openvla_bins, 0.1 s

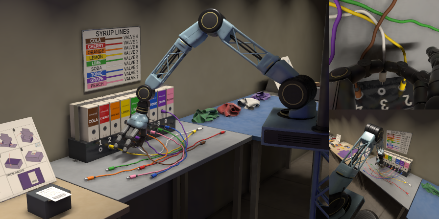R -152 185 2296, -22 96 15, -61 -2 -79, 0, tips 0 -13 158, 30 97 175, 0 9 161, -30 97 175. Base. Camera 781, 0 -97 -24

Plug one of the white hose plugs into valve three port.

123 126 131 124 128 122 1 128 128 128 128 128 128 128 128 128 128 127 129 128 128 128
